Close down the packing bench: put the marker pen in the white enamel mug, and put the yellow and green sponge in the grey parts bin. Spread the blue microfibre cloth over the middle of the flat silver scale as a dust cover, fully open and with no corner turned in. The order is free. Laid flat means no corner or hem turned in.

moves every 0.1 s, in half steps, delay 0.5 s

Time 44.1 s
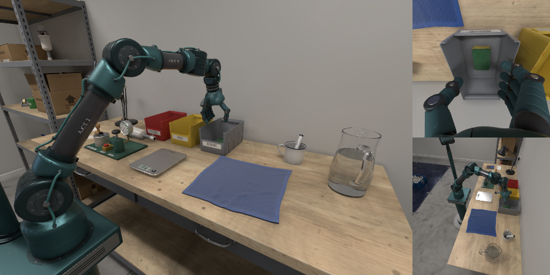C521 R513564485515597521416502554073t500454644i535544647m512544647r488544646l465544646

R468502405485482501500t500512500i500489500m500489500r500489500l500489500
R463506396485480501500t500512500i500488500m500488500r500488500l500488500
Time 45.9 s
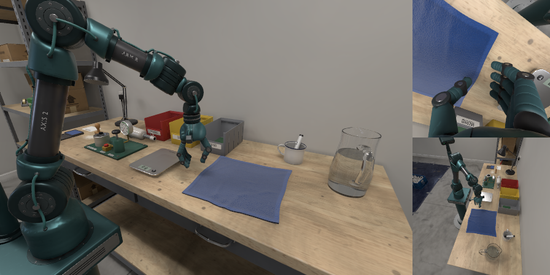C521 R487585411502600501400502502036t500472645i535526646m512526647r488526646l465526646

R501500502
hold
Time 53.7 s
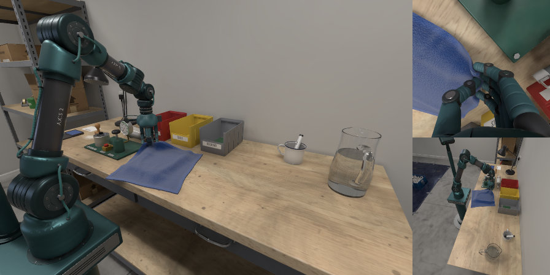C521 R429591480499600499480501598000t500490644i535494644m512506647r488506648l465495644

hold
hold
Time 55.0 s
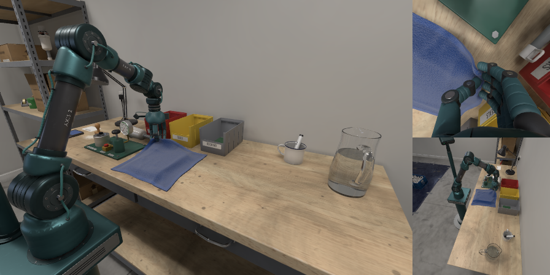C521 R435590490499600500494500600000t500490643i535501645m512509647r488509647l465501646

R503420473
R505418445l500501500
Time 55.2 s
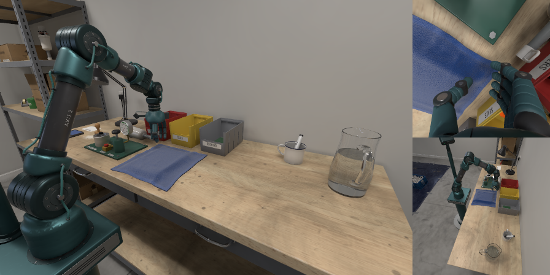C521 R434590491500600500494500600046t500469645i535530648m512532648r488533648l465530648

R506428421
R508436403
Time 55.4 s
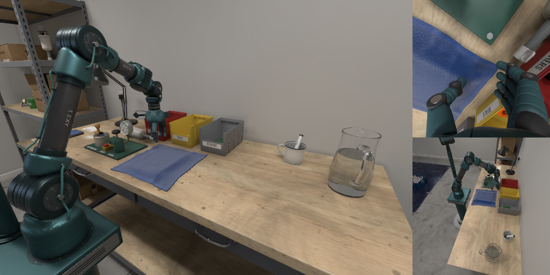C521 R434588492499600500494500600063t500459645i535537647m512539647r488540647l465537647

R509446398
R508448397
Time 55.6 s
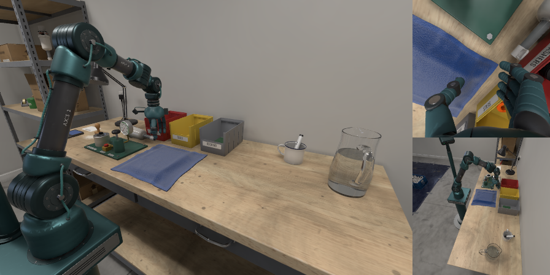C521 R434583491500600500494500600068t500456644i535542646m512542647r488542646l465542646

R506452404
R506462421
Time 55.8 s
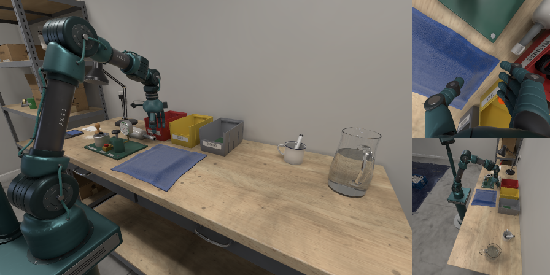C521 R434574486500600500494500600069t500455644i535543646m512543647r488543646l465543646

R505472438
R503486469
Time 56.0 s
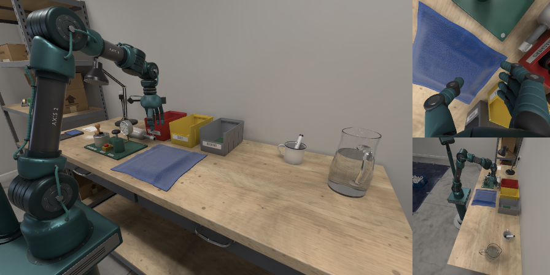C521 R435568479500600501494499600069t500455644i535543646m512543647r488543646l465543646

R500494489
hold
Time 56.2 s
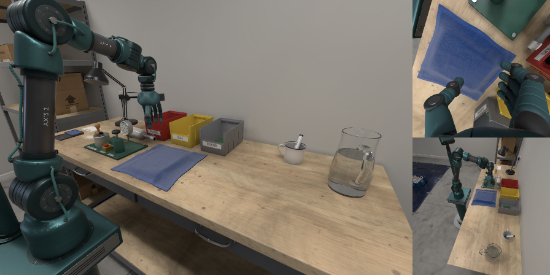C521 R436562466500600501494499600070t500455644i535543646m512543647r488543646l465543646

hold
hold
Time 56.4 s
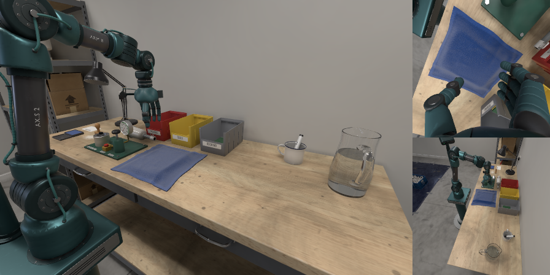C521 R436557457500600501494499600070t500455644i535543646m512543647r488543646l465543646

hold
hold
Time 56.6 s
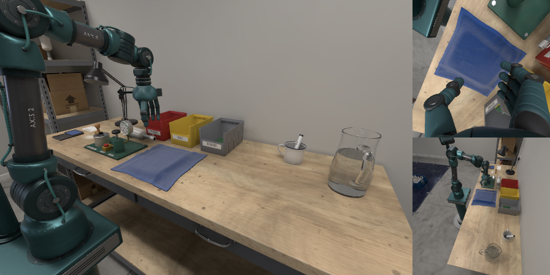C521 R437555453499600501494499600070t500455644i535543646m512543647r488543646l465543646

hold
hold
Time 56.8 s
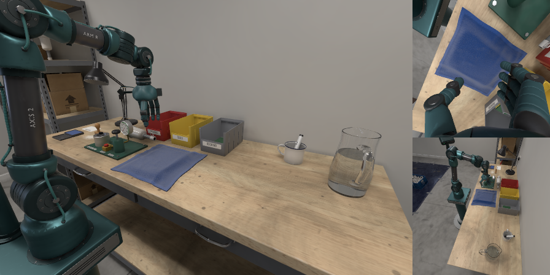C521 R437555453499600500494500600070t500455644i535543646m512543647r488543646l465543646

hold
hold
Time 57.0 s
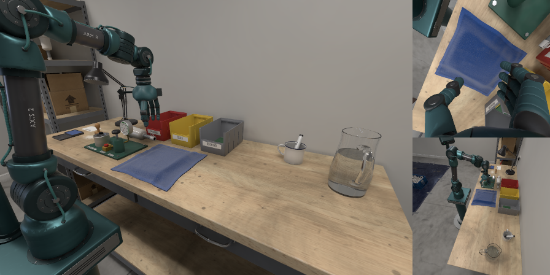C521 R437555453500600500494500600070t500455644i535543646m512543647r488543646l465543646

hold
hold
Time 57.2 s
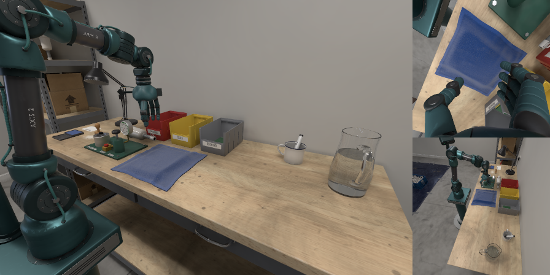C521 R437555453500600500494500600070t500455644i535543646m512543647r488543646l465543646

hold
hold
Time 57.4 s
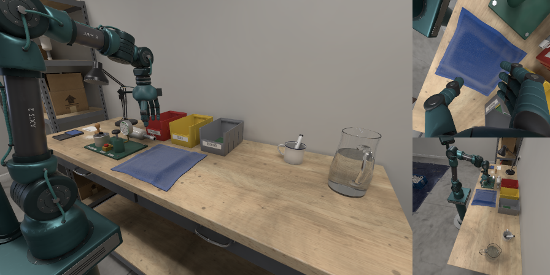C521 R437555453500600500494500600070t500455644i535543646m512543647r488543646l465543646

hold
hold
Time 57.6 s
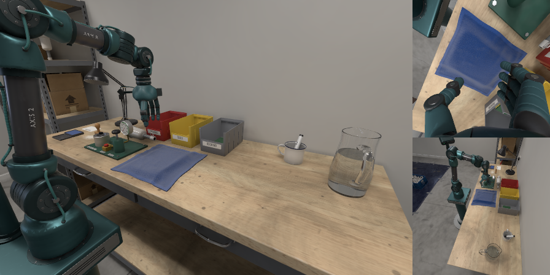C521 R437555453500600500494500600070t500455644i535543646m512543647r488543646l465543646

done
